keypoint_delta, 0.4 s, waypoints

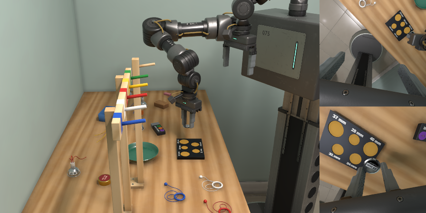R 113 676 1309, 0 100 0, -68 0 73, 33. L 274 375 1161, 0 100 0, -55 0 84, 110. Base. Camera 769, -1 41 91, 100 2 0

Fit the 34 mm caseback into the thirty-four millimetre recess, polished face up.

R544548474498501503504501497 L500499500500500500500501500
